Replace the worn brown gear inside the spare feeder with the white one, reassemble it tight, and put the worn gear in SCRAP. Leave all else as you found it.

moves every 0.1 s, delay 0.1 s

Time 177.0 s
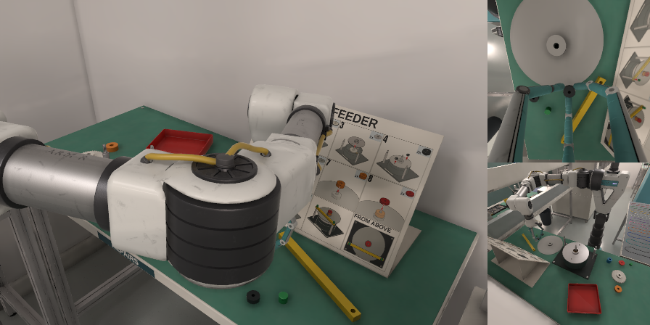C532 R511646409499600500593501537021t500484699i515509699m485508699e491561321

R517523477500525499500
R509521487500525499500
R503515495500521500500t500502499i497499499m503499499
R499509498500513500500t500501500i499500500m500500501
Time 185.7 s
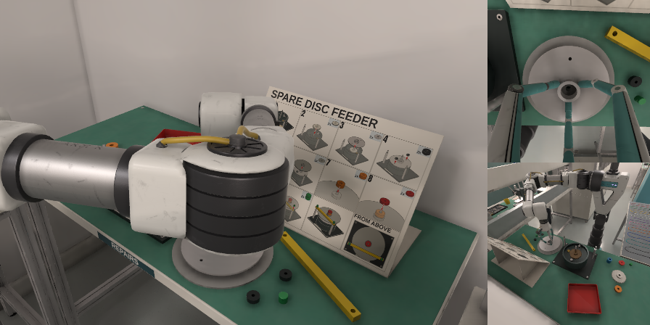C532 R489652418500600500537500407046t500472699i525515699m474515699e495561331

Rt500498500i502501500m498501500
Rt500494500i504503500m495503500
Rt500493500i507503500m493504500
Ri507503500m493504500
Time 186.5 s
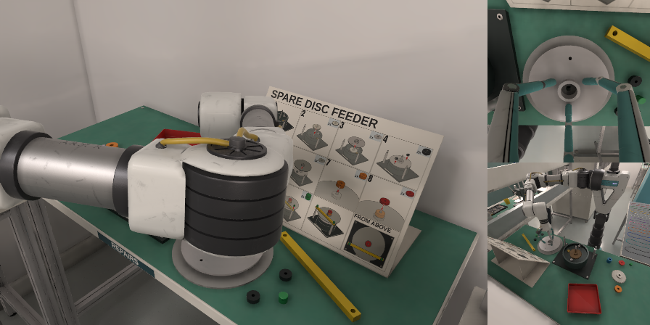C532 R489652418500600500537500407064t500463699i534519699m465520699e495561331

R488456511i489495500m511494500
R480451520t500504501i490495500
R472449529t500504500i496498500m505498500e506482528
R466449534500501500500t500501500i499499500m501499500e507480537
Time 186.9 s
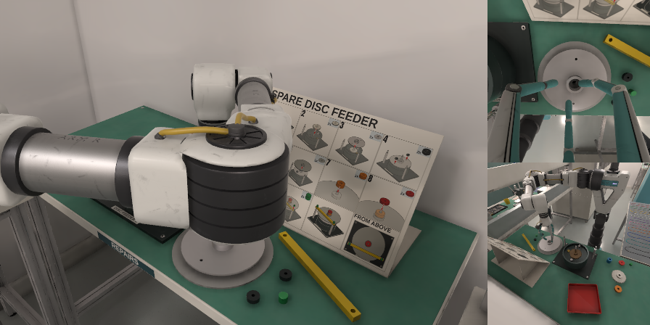C532 R485638422500600500537500407048t500468700i525515700m474515700e495559333

R464449537t500506499i493496498m507496498e504477541
R461452539t500502500i499499500m501499500
R459458542500501500500t500504499i495497499m505497499
R456465545t500499501i503502501m497502501
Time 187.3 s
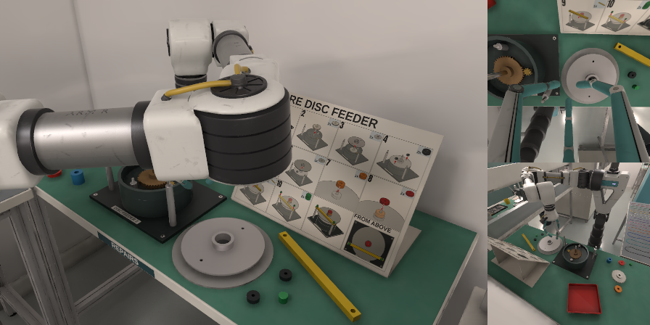C532 R473622435500600501536501407040t500472699i522513699m478513699e497551347

R454472548
R452476549e491482560
R452479549500501500500
R455488546
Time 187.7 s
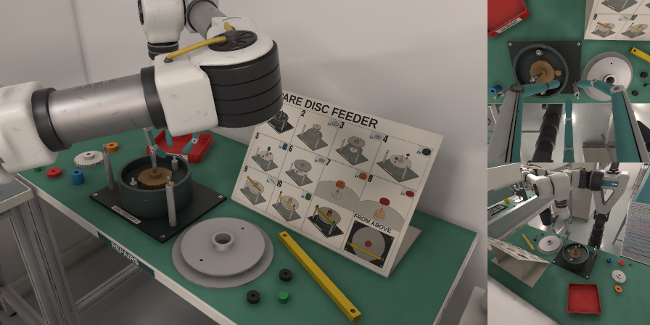C532 R459613451500600500535500406043t500472700i524514699m476514700e496545368

R459500540
R469518530
R481533519501501500500
R490544509
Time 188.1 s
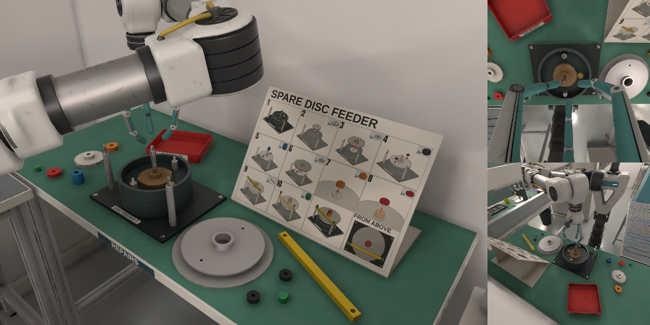C532 R447614464500600500534499406043t500472700i524514699m476514700e491542386

R496548503
R498547500
R498544499
R498536499e501515501
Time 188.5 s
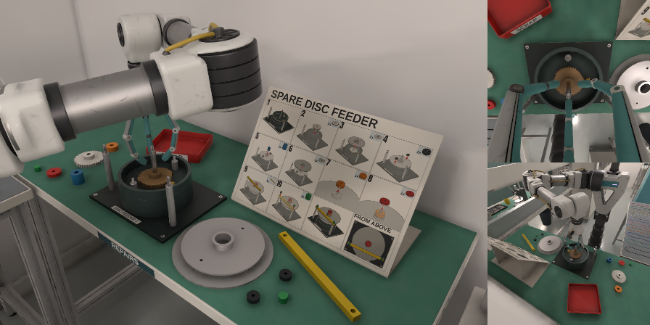C532 R445630466500600500534500406044t500472700i524514699m476514700e491550390

R498527500t500502500m501499500
R498517500t500506500i496497500m505497500
R498510500t500506500
R499505500t500506500i496497500m505497500
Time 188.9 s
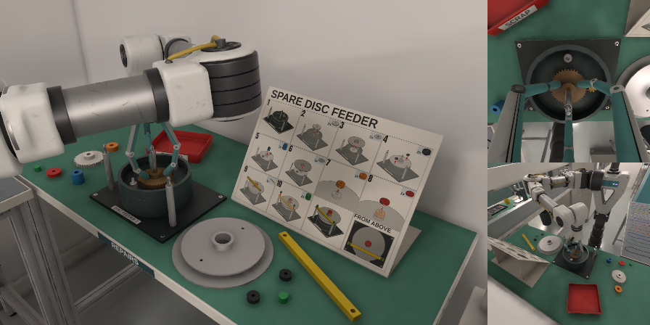C532 R445639465500600500534500406037t500476700i522513699m479512700e491554390

R499501500t500505500i496498500m505497500
Ri496498500
Rt500504499i497498499m504498499
Rt500508497i493496497m509495497
Rt500512496i488493496m514492495
Ri487493496
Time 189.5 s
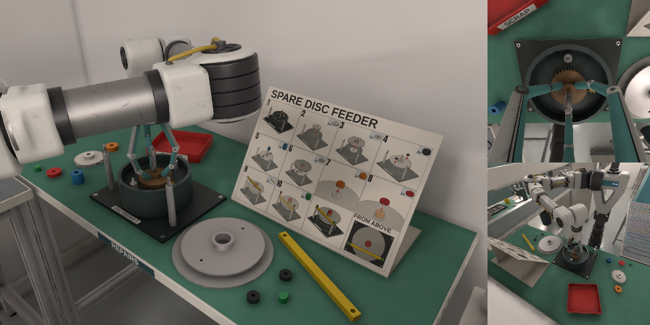C532 R445640466500600500534500406027t500481700i517510699m483510699e491554390

Ri488493496m513492495
R499497500
R499492500
R499485500
R498478499
R498473499
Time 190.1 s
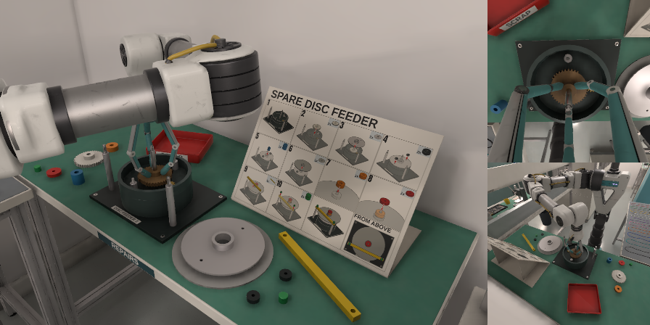C532 R445637466500600501534501406026t500481699i517510699m483510699e491554390

R499469499
R499468500
R499467500
R499467500
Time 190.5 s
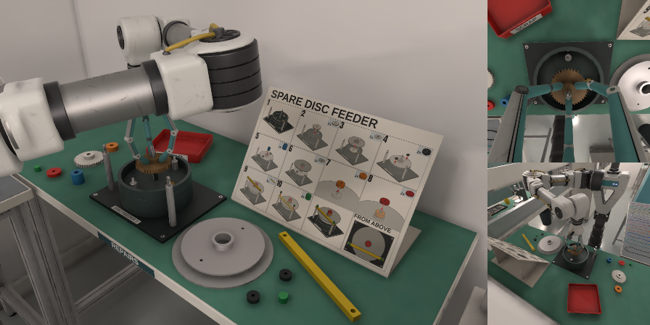C532 R445628466500600501534501406026t500481699i517510699m483510699e491550389

R499467500
R500465501
R502460503
R508463508
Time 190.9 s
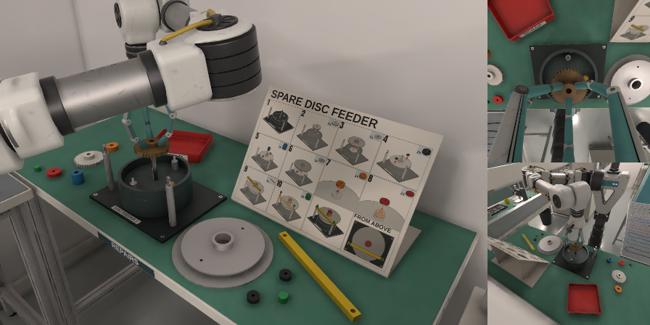C532 R446618466500600501534501406026t500481699i517510699m483510699e491545389

R517471516
R525490524e496497508
R531511529e497506510
R535528532
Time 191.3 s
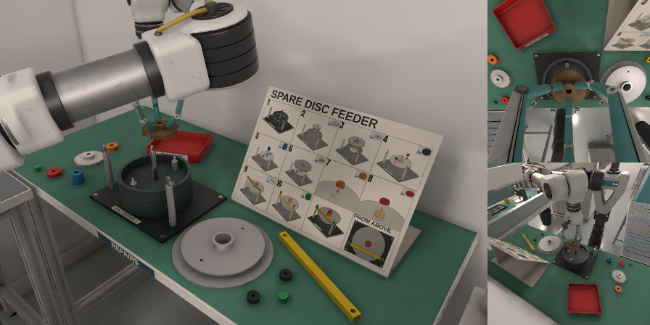C532 R452609471500600500534500406026t500481699i517510699m483510699e489541390

R538537534
R539542534
R539543535
R537546533
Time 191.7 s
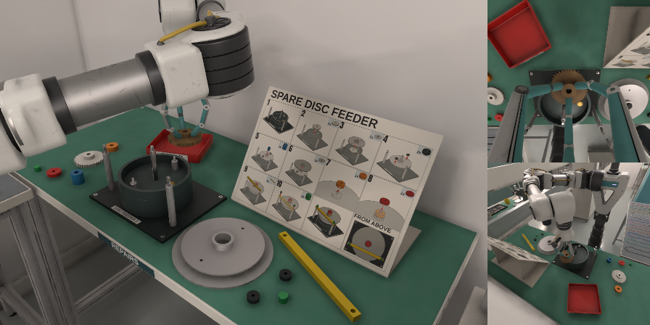C532 R465621482499600500534500406026t500481699i517510699m483510699e488547396

R535548532
R532550529
R529549526
R522545519
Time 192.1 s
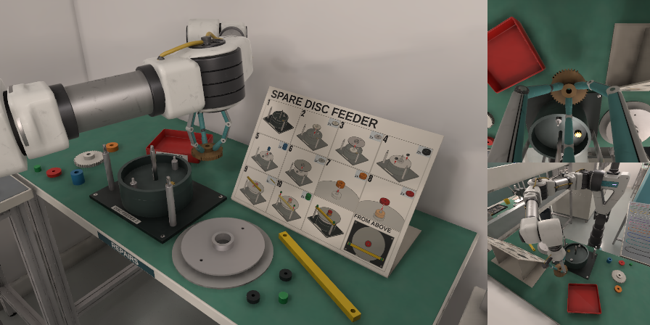C532 R477638493499600500534500406026t500481699i517510699m483510699e485556404

R513540512
R506533506
R501525502t500510497i489493496m512492496
R500516501t500505498i495497498m506496498
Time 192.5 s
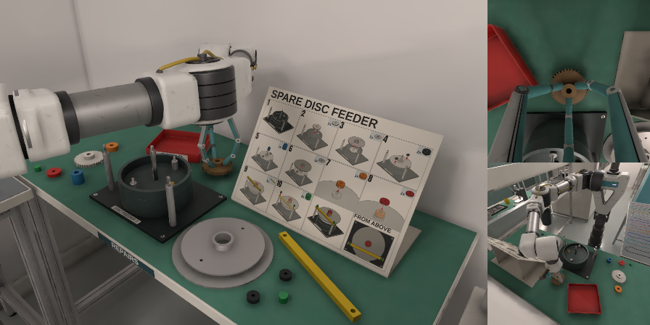C532 R482651497499600500534500406026t500481699i517510699m483510699e482564409

R499509500t500499500i500500501m500501500
Ri501500500m499501500
Rt500498500i501501500m499501500
Rt500498500i502501500m498501500
